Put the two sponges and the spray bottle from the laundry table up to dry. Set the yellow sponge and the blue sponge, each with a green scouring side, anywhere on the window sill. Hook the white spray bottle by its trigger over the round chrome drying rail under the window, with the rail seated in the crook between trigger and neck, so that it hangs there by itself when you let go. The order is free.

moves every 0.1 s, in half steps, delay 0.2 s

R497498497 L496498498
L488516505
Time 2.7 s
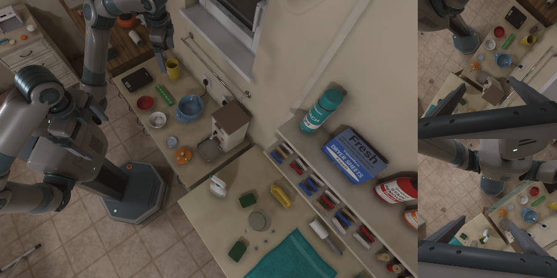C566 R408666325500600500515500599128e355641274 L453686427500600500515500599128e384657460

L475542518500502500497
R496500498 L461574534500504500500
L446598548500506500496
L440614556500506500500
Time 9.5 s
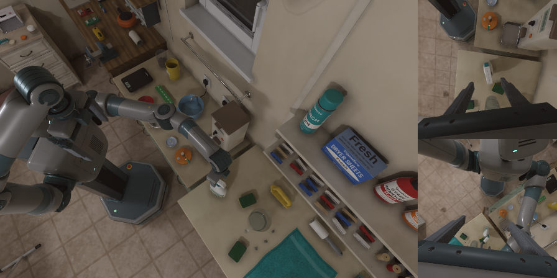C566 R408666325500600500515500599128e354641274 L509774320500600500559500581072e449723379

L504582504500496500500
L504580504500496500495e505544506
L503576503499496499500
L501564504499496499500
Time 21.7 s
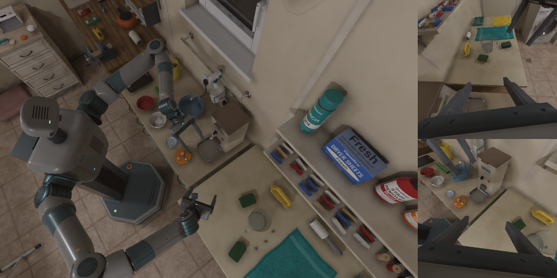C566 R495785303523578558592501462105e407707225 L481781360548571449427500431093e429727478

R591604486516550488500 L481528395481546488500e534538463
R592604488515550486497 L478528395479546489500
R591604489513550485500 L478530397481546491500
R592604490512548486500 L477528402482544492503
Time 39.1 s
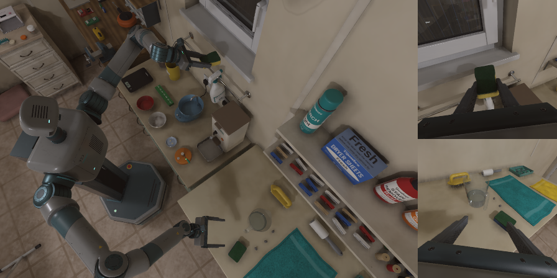C566 R518825259575566496494500400112e414725225 L496721461577554534540500408051e400722501

R518528461500552503500e529588525 L549482597501478499500
R518528461500554503504e531582534 L561496583
R516528461501554501500 L567512569
R514530462501552501500 L569526559
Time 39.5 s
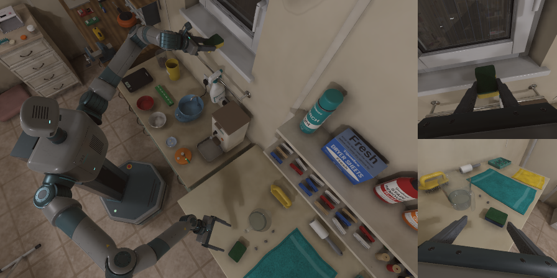C566 R522831252568567472462500407120e419739230 L502714482568554550559500419051e402719499

R509520472500538500500 L561532545
R505510485500522500500 L548536531
R499502493 L532540520
L519538512501500499535
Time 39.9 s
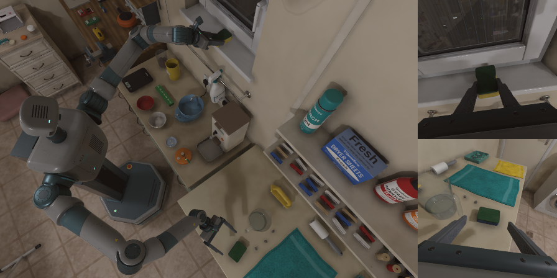C566 R525835247558568456439500420120e423746237 L513718492567554551560500420051e404722499

L510530507
hold
hold
hold
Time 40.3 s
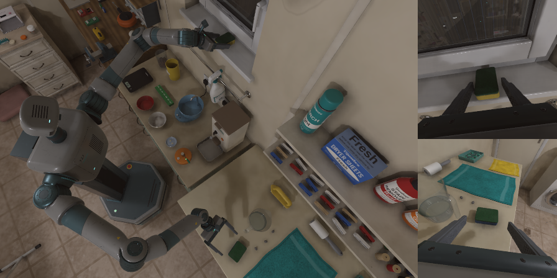C566 R525835246557568454438500422120e423746237 L516724495567554551560501420086e404724499

hold
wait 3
R499500496 L496496496
R500500494
hold
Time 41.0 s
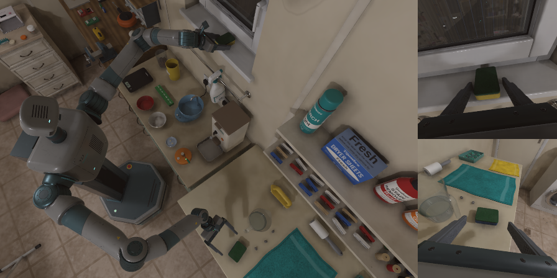C566 R525835246557568454438500422120e423746237 L517725495567553551560501420086e404725499

hold
L496496496
hold
hold
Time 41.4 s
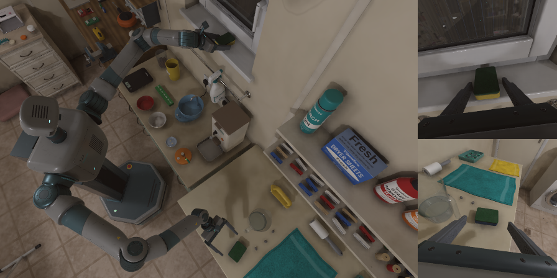C566 R525836246557568454438500422120e423747237 L517725494567553551560501420086e404725499

R507518490500500500497
R518538481
R528556474
R531562471
R531562471
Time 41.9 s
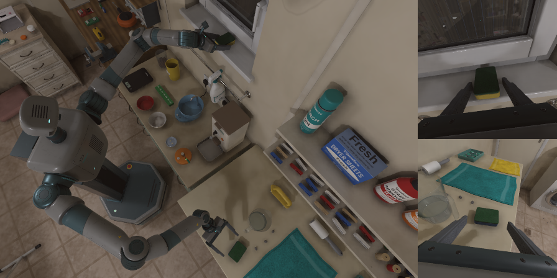C566 R527839245557568454438500422117e424749238 L516725494567553551560501420086e404724499

R531560471501500499497
R528556474
R525548477
R516532485
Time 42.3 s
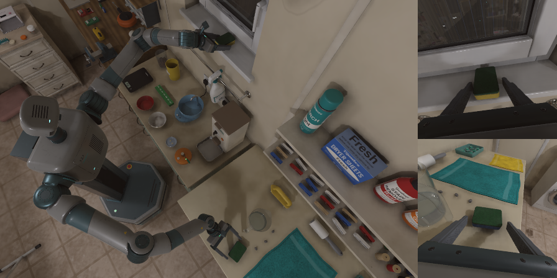C566 R533850240557569454437500422114e426758243 L517725494567554551560501420086e404724499

hold
hold
R496500498499500499461
R496498498
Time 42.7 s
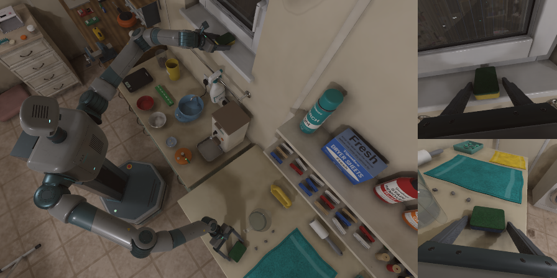C566 R536855238557569455437500422114e426764248 L517725494567553551560501420086e404724499

hold
R499498499500500500496
hold
hold
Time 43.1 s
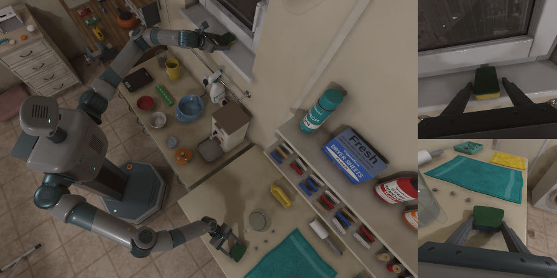C566 R535855238557568454437500422076e426765248 L516725494567553551560501420086e404724499

R496498498
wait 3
R487468507500496500500 L475478482
R477438519500492500500e491440464 L453460464500500500503
R465414530500490500500 L428442441
